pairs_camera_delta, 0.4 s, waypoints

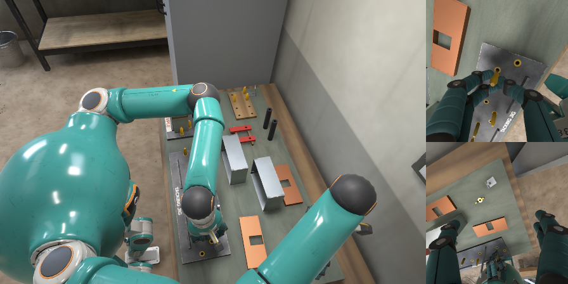R 233 234 654, -1 61 79, -17 78 -60, 126, tips 0 -75 146, 12 74 147, -12 74 147. L -10 266 787, 10 57 81, -89 42 -18, 0, tips 0 7 145, 12 -14 146, -12 -2 144. Base. Camera 854, 1 -61 -79

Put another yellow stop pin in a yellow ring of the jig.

R: position x=+0 y=+0 z=+0 | L: position x=+0 y=+6 z=+7 rotation rx=-0.1 ry=+0.0 rz=-0.1 thumb thumb_x=+0 thumb_y=-8 thumb_z=-3 index index_x=+0 index_y=+13 index_z=-6 middle middle_x=+0 middle_y=+2 middle_z=-1 | base forward=+0 left=+0 turn_left=+0.0
